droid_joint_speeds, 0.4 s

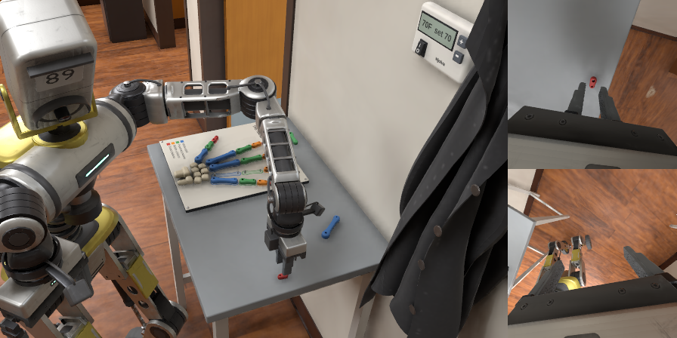R joints 6 113 27 127 -51 100 -135, 264 -305 294, 0 0 -100, 0 -100 0, 110. L joints 94 29 -107 89 -86 75 102, 479 118 49, 0 0 -100, 67 -74 0, 26. Torso joints 412. Base. Camera 668 -577 910, -28 73 -63, 93 37 1

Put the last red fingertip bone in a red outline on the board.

[0.00, 0.00, 0.00, 0.00, 0.00, 0.00, 0.00, 0.00, -0.03, -0.02, -0.01, -0.04, -0.01, -0.01, 0.00, 0.77, 0.000, 0.000, 0.000, 0.000]
